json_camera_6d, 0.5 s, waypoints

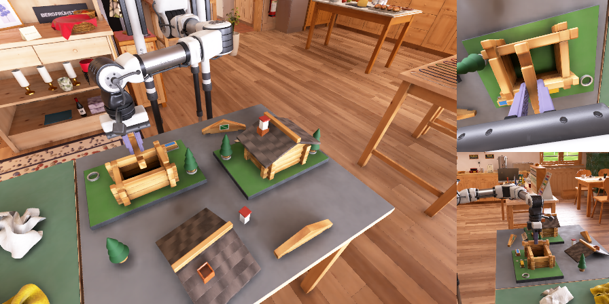R -272 -11 654, 0 73 68, -87 34 -36, 17. Base. Camera 1372, 0 -74 -67
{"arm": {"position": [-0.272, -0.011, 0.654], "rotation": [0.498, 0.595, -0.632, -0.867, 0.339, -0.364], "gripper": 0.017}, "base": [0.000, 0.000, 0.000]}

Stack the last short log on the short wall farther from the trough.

{"arm": {"position": [-0.328, 0.038, 0.629], "rotation": [0.492, 0.589, -0.641, -0.871, 0.333, -0.362], "gripper": 0.000}, "base": [0.000, 0.000, 0.000]}
